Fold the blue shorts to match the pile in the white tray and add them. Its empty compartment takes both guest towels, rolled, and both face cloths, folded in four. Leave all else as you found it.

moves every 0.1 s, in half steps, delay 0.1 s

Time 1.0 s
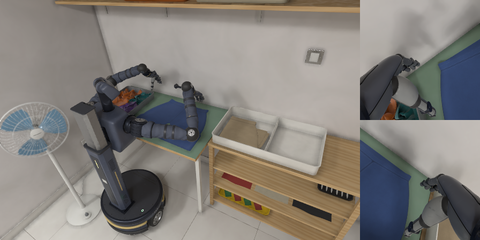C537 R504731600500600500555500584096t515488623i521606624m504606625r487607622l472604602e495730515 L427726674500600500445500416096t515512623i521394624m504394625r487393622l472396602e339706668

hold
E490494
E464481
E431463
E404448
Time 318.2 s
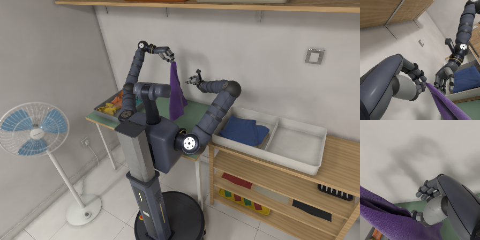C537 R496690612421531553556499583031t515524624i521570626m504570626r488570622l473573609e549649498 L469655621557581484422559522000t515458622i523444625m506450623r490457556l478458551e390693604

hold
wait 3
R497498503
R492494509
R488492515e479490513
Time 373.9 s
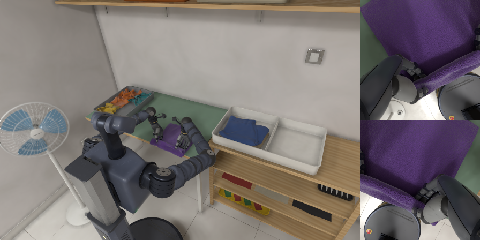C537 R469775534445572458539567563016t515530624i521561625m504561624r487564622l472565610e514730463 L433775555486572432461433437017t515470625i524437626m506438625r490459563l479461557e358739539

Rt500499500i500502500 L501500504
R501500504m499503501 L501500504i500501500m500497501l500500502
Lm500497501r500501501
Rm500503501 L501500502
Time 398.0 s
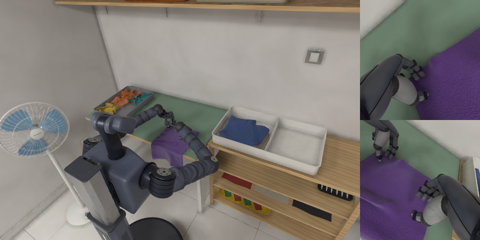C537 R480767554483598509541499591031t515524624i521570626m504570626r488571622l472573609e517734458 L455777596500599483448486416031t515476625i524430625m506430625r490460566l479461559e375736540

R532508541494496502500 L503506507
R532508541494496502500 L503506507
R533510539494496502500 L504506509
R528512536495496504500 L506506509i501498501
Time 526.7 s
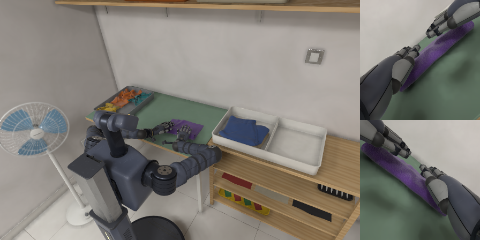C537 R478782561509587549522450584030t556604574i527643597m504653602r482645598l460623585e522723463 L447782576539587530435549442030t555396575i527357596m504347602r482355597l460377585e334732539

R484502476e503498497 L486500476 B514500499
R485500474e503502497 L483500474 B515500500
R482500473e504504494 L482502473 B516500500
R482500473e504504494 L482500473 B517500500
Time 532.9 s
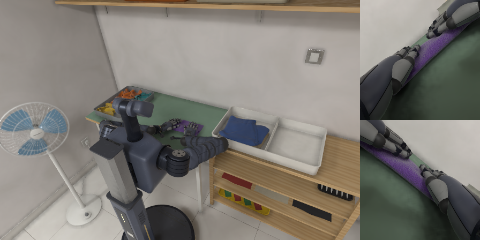C537 R490791581509587549522450584029t556604574i526641600m504653602r482645598l460623585e534728486 L460791597540586530435550443030t555396574i527356596m504347602r482355597l460377585e348736559

R513500521l500500501 L513500521t501500500
R513500521t499500501e494492511 L513500521
R513500521 L513500521
R513500521 L513498521
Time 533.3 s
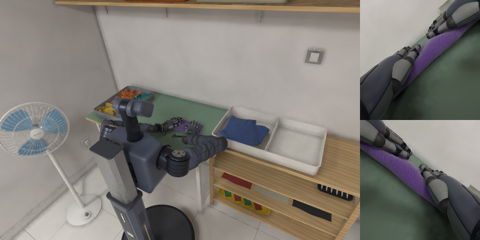C537 R493790585509587549522450584029t556604574i526641600m504653602r482645598l460623585e533727487 L463790601541586530435550443030t556396574i527357596m504347602r482355597l460377585e351737560

R513500521 L513500521499500503500
R515500522 L513500521
R515500522 L513500521
R513500521 L511500522
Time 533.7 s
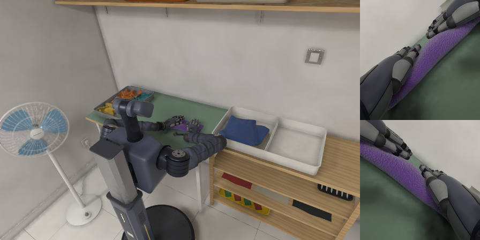C537 R496790590509587549522450584029t555604575i526641600m504653602r482645598l460623585e532727489 L466790606539587530434549443030t556396574i527357596m504347602r482355597l460377585e356736562

R509502516 L509498518
R507502512 L507500512
Rt500501499
hold
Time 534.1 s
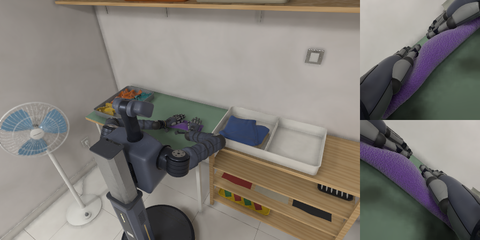C537 R498790593509587549522450584029t555604575i526641600m504653602r482645598l460623585e531727490 L467790609540587530434549443030t556396574i527357596m504347602r482355597l460377585e358736563

hold
Rt501500500
hold
L501502502
Rt499500501
Rt498500501 L503502501
Lt500500499
Rt500500501
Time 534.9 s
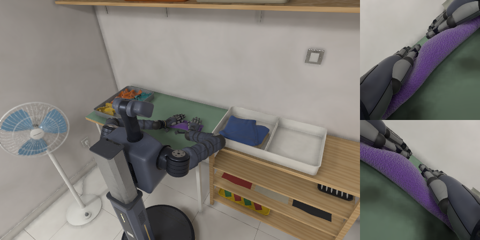C537 R498790594509587549522450584029t557604574i526641600m504653602r482645598l460623585e531727490 L468790609540587530434549443030t556396574i527357596m504347602r482355597l460377585e358736563

Rt499500500
Lt500500501
Rt496502500
Rt492503500
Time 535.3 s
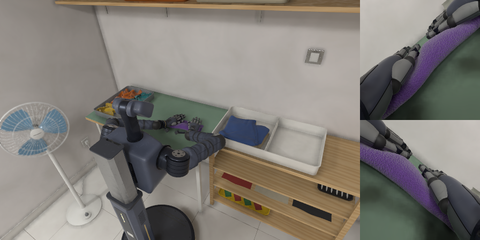C537 R498790594509587549522450584029t557603574i526641600m504653602r482645598l460623585e531727490 L468790610540587530434549443029t556396574i527357596m504347602r482355597l460377585e358736563

Rt494502500 Lt499500500
R503496503 L501496502
R506486509498500501500t502499500 L501484504t499500500
R509476511t501499500e503476507 L501474504
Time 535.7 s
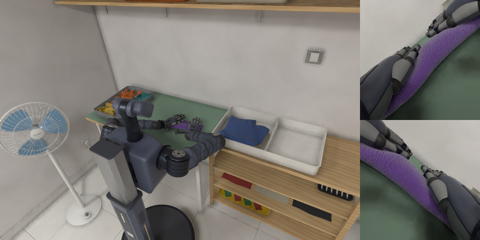C537 R498790594509587549522450584027t551605575i526641600m504653602r482645598l460623585e531726490 L468790610540587530434549443029t555396574i527357596m504347602r482355597l460377585e358736563

R506468510t505498500e505472507 L499468503497498499500e496472510
R501466502e507478501 L497468499
R496472491t502500500e511480496 L494472491
R490480480t501500500 L487480479
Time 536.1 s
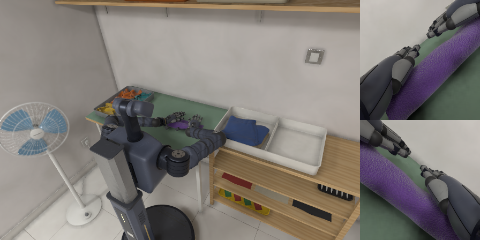C537 R499784595509587548523451584029t555604574i526641600m504653602r482645598l460623585e532721491 L468783610540587529435549442029t555396574i527357596m504347602r482355597l460377585e357731565

R481484469498500501500 L481482469
R476486462 L478486461
R478490461 L478490461501500502500
R479496463e510496492 L479498463
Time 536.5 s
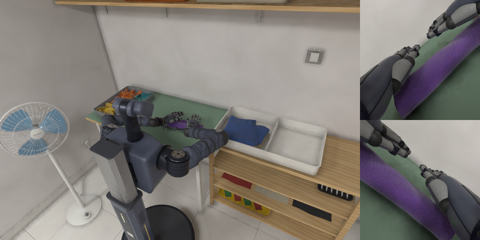C537 R495780588509587548523452585029t556604574i526641600m504653602r482645598l460623585e536719488 L463779603540587529435549442029t555396574i527357596m504347602r482355597l460377585e350729563

R479502465e508498493 L479502465500500500500
R480506467502500499500e505508491 L479506465
R479510465e503512492 L479508465
R481508469e503512492 L484508470501500497500
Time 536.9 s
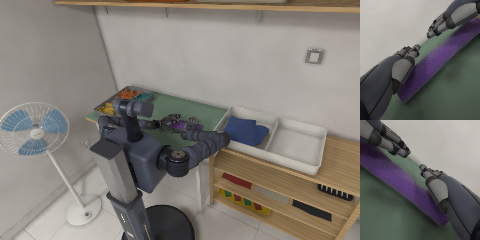C537 R491780582509587548523451584029t556604574i526641600m504653602r482645598l460623585e537720486 L459780596539587530435549442029t555396574i527357596m504347602r482355597l460377585e346729561

R485508478e502508495 L487508477
R491506489e501504497 L492508486
R496504495e500502500
Re502498499
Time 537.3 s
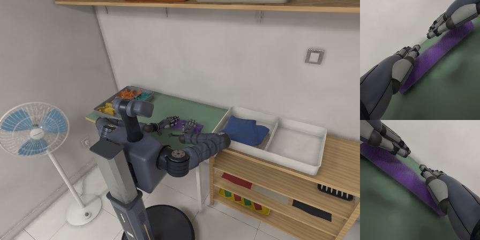C537 R488781577509587549523451584029t556604574i526641600m504653602r482645598l460623585e537722485 L456781591540586530436550442029t555396574i527357596m504347602r482355597l460377585e343730559

hold
hold
hold
R497504497503500501500 L499504496
R494508491 L496508491500502500500
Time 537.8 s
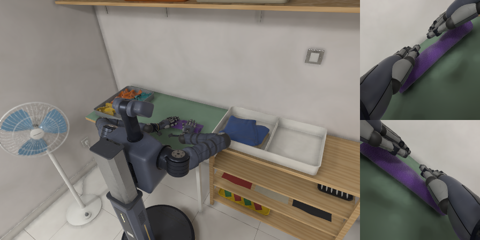C537 R488782577509587549523451584029t556604574i526641600m504653602r482645598l460623585e537722485 L456782591540586530436550442030t555396574i527357596m504347602r482355597l460377585e343731559

R494514490504500499500 L494514490502502499500
R494516490504500499500 L494516490
R495520493 L495520493502500499500
R499520498502500499500 L499520498
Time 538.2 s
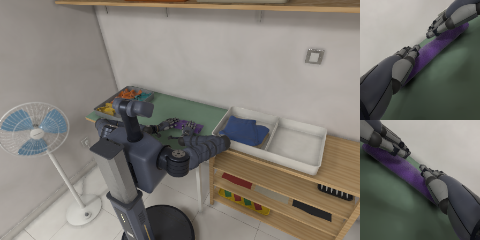C537 R486784575509586551522449583029t556604574i526641600m504653602r482645598l460623585e537725485 L455784589541586530435551443029t555396574i527357596m504347602r482355597l460377585e342732558

R500522500 L500522500
R499522498 L502520499
R497518499e494506502 L501518497
R500514500l500500499 L500512500
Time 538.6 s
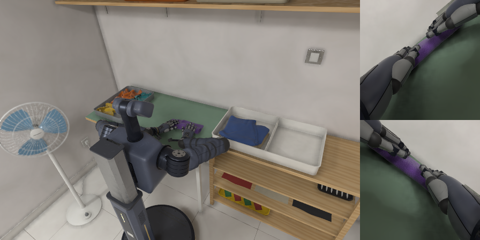C537 R486789574509585551522448582029t556604574i526641600m504653602r482645598l460623585e535729484 L455789589541586531435551444030t555396574i527357596m504347602r482355597l460377585e343735556

L500508500
R500504500i501503496l500499500
Ri501503495 L500502500
Ri501504494l500499501 Ll501501501
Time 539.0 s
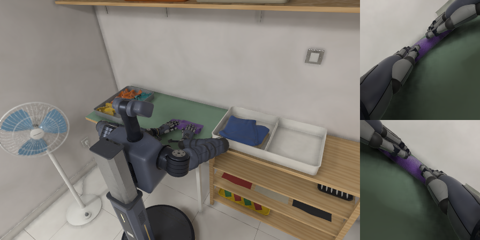C537 R486790575509585552522448582029t556604574i526642600m504653602r482645598l460623584e535729485 L455790589541586531435552444030t555396574i527356596m504347602r482355597l460376584e343736556

Ri501504494
R504502505i501504494l500499502 L502500506l500502502
R506500510i501503494 L506500510
R509500516498500501500i501503493 L511500517e513494512
R512500519i501504492 L513502521498500501500
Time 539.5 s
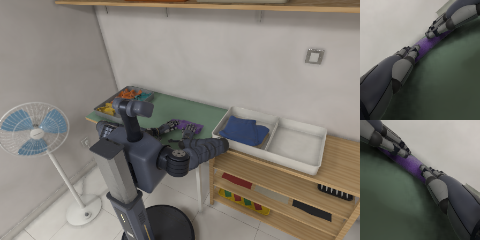C537 R487790576509585551522448582030t556604574i527644596m504653602r482645598l460623585e535728485 L456790590541586531435552444030t555396574i527356596m504347602r482355597l460377585e344735557

R513500521i500501498 L513500523
R513500521498500501500i499498503 L513502521
R513500521i499498504 L513500521i499500501
R513500521i499497505e497490508 L511500522i500500501m500500501
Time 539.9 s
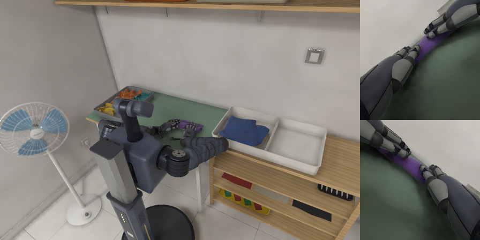C537 R489790580509586550522449583032t556604574i527647592m504653602r482645598l460622586e534728486 L458790594541586531435551443030t555396574i527356596m504346601r482355597l460378586e347735559

R512500519 L513498523498500501500
R513498521498500501500i500498502l499500500 L513498523i500500499l500499499
R513500521 L513500521i500499498m500500499
R513500521l500501499 L513500521m500499498
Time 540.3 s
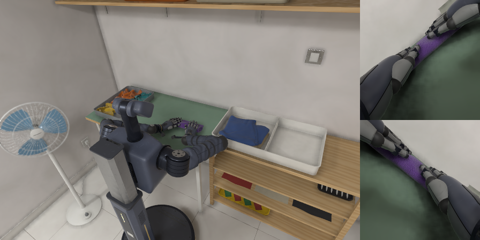C537 R492790584509586550522450583030t556604574i527644597m504653602r482645598l460622586e534727487 L461790599541586530435550443030t555396574i527356597m504346602r482355597l460378586e350735560

R513500521 L513500523i500499498m500500499
R513500521 L512500523
R513500521 L513500521t501500500m500501501
R513500521498500501500e493492509 L513500521499500503500i500497495
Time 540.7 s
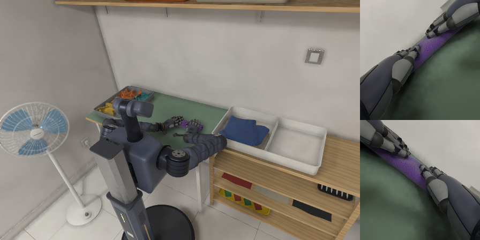C537 R495790589509586550522450584030t556604574i527643597m504653602r482645598l460623585e532726489 L464790604541586530435550443029t555396574i527358599m504346601r482355597l460377585e354735562

R513500521e492490512 L513500521
R513500523t499501500 L512500523i500496494
R513500521 L513500521i501497494
R513498521 L513500521t499500500i501497493
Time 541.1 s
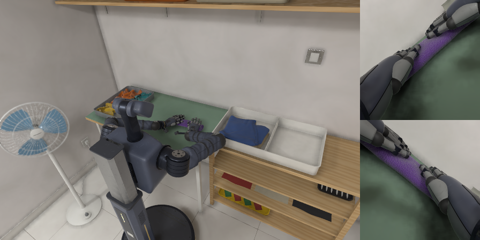C537 R498790594509587549522450584030t556604574i527643597m504653602r482645598l460623585e531725491 L467790609540587529434550443029t556396574i526357598m504347602r482355597l460377585e358734564

R513500523t497501500l500499500 L513500523i501496492
R513502523t495501501 L513500523i501497493
R513502521t496501501 L513500521i500501502
R513500521t501499501 L513500521i500501504
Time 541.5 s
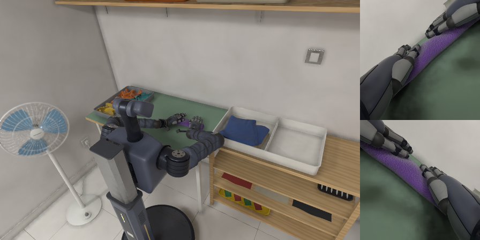C537 R500790598509587549522450584029t554605574i527643597m504653602r482645598l460622585e529725492 L469790613540587529434549443031t555396574i527353591m504347602r482355597l460377585e361734565

R513500523t502499500l500500501 L513500523i499502505
R515502522e489492511 L513500523i499503504
R515504522t501500500l500501500e487494512 L513500523t499500501i500502502
R513502523 L513500521i500501501
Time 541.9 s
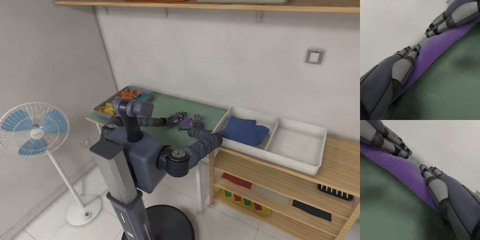C537 R503789603509587549522450584030t555604574i527643597m504653602r482645598l460622586e526725494 L472790618540587529434549443030t556396574i527356596m504347602r482355597l460377585e366734566

R509504518498500501500 L509502518
R509502511t499500501 L507502512
R505502507 L505502507
hold
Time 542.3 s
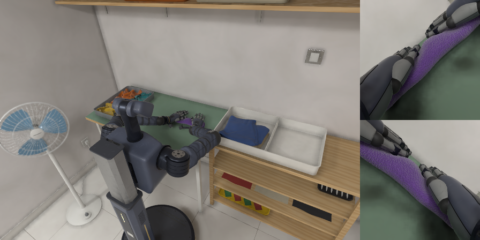C537 R505789606508587548522451584030t557604574i527643597m504653602r482645598l460623585e525725495 L474789621540587529435549443030t555396575i527356596m504347602r482355597l460377585e368733567

hold
hold
R503492503t500499501 L501492502
R504482505 L501480504498498501500t501500500e500472511
R504470505t499500500 L502468506
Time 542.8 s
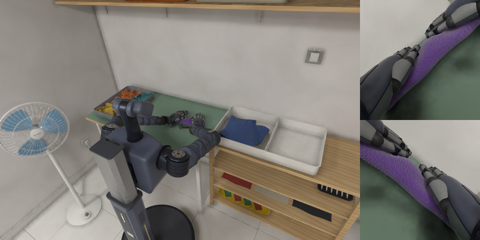C537 R505789606509587548522451584030t556604575i527643597m504653602r482645598l460623585e525724496 L474789621540587529434549443030t555396575i527356596m504347602r482355597l460377585e368733567

R500466500 L503464501
R497464493 L497466493501500502500
R491470484498502501500 L491470482499500503500t501500500
R485474474e520472490 L483474474
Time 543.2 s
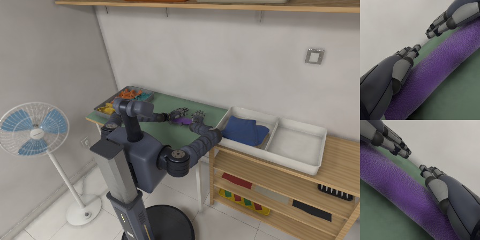C537 R506781606509587548523451584030t555604575i527643597m504653602r482645598l460623585e528718495 L474781621539587529435548442030t556396575i527356596m504347602r482355597l460377585e366725570

R479478463498500501500e522472489 L479478465498500501500
R477482460 L475482460499500503500
R475486460496498501500 L477484460t498499500
R479488463 L479488463498502501500
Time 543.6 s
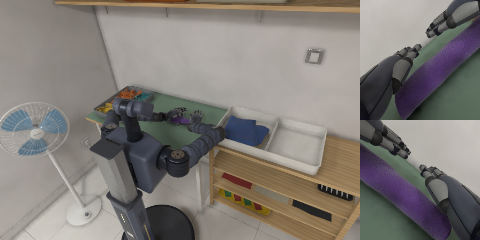C537 R501777598508588547523452585030t555604575i527643597m504653602r482645598l460623585e533714492 L469777613538588529434547441030t557397574i527356596m504347602r482355597l460377585e359722569

R479490465497500499500 L479490465
R479492465 L479492465499500503500t501500500
R478492466498500501500e510488492 L479492465e476486494
R479494465e507490495 L479494465498500501500
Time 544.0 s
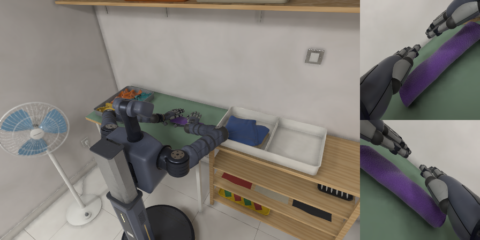C537 R497775591508588546523453585030t555604575i527643597m504653602r482645598l460623585e535713490 L465775607537589528434546441030t556396574i527356596m504347602r482355597l460377585e354721567

R479494465e510492492 L479494465498500501500t499500500
R479496463498500501500e508498493 L479496463t498499500
R479496465e508496493 L479496463
R484498470 L484498470t499500500
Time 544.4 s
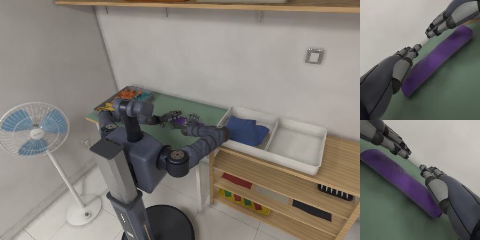C537 R492774584508589545523454586030t555604575i527643597m504653602r482645598l460623585e537712488 L461773599537589527433546441030t557397574i527356596m504347602r482355597l460377585e349720565

R487500479 L490498480498500501500
R494500490 L496498491
Lt500499500
R500500500
